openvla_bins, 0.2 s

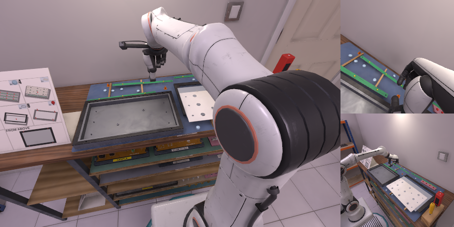R -92 -183 724, -3 66 75, -19 -74 64, 21, tips 23 35 156, 24 91 157, 9 62 105, -14 57 94, -30 56 84. Base. Head -11 46. Camera 538, 0 -70 -72

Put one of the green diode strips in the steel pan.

120 118 138 130 127 129 24 128 130 128 128 128 128 128 128 128 128 128 128 128 128 128 128 128 128 128 128
